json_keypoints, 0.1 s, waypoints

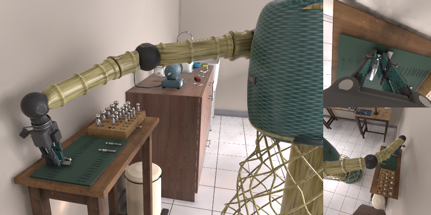R 941 45 30, -8 -23 -97, -32 -92 24, 16. Camera 631 941 510, -9 -95 -31, -100 9 0
{"arm": {"points": [950.6, 71.9, 146.0, 946.8, 61.3, 25.2, 935.3, 28.2, 33.9]}}

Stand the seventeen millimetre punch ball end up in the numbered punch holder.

{"arm": {"points": [949.4, 73.0, 167.0, 943.4, 54.9, 48.1, 937.0, 36.6, 52.9]}}
